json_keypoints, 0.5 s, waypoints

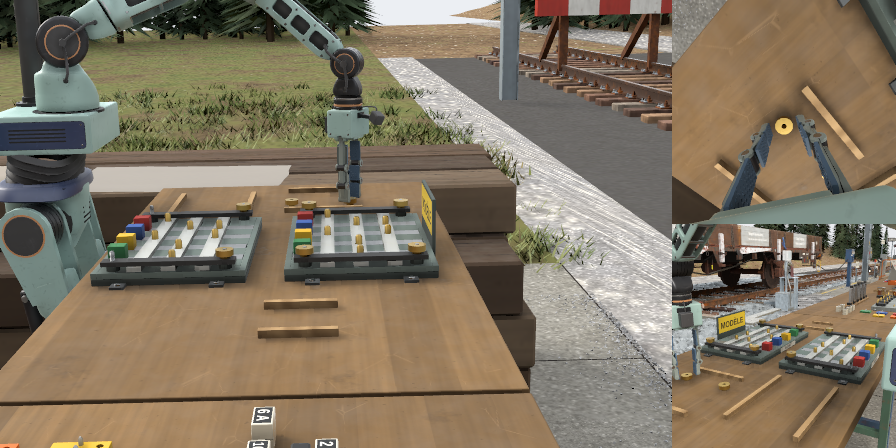R 632 21 33, 0 -1 -100, -45 -89 1, 44. Base. Camera 574 -1971 439, 1 97 -24, 100 -2 -2
{"arm": {"points": [632.4, 23.0, 153.1, 646.9, 50.0, 32.7, 617.7, -7.4, 33.5]}, "base": [0.0, 0.0, 0.000]}

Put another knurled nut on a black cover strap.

{"arm": {"points": [632.1, 23.0, 145.1, 641.4, 38.7, 24.8, 623.2, 3.9, 25.3]}, "base": [0.1, 0.0, 0.000]}
